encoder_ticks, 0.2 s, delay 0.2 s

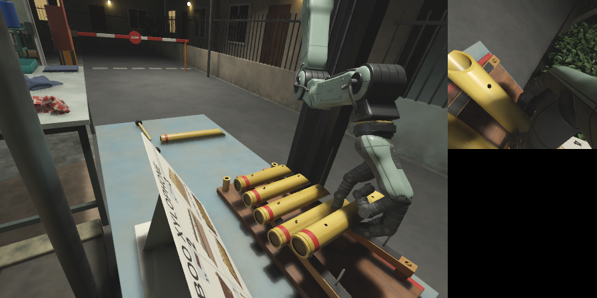R joints -73 27 82 3 -80 -41, 265 615 157, 33 -10 -94, -29 94 -20, 35, tips 19 28 149, 31 83 150, 8 82 149, -13 52 67. Torso joints 758. Base. Camera 618 862 463, -24 -85 -48, -97 23 9
1217,2355,2982,2082,1140,1583,35,19,28,149,31,83,150,8,82,149,-13,52,67,758,0,0,2048

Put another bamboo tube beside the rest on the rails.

1210,2350,2974,2065,1157,1585,21,21,49,144,30,72,147,8,73,146,-13,52,67,758,0,0,2048
